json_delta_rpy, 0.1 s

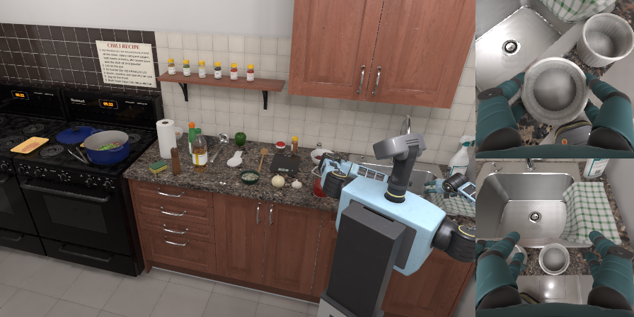R 623 -17 159, 65 35 -68, 49 -87 2, 99, tips 18 -58 131, 19 57 131, -19 58 131, -19 -58 131. L 558 97 39, 60 -15 -79, -26 -97 -1, 75, tips 19 46 131, 19 -45 131, -19 -45 131, -19 45 131. Base. Camera -1042 -330 1161, 60 61 -51, 71 -70 0

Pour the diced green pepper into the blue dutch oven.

{"left": {"position": {"x": -0.1, "y": 1.0, "z": -1.9}, "grip": 0.54, "thumb": {"thumb_x": 0.3, "thumb_y": 7.7, "thumb_z": 2.9}, "index": {"index_x": 0.0, "index_y": -10.0, "index_z": 6.0}, "middle": {"middle_x": 0.0, "middle_y": -11.0, "middle_z": 6.0}, "ring": {"ring_x": 0.0, "ring_y": 10.9, "ring_z": 6.0}}}
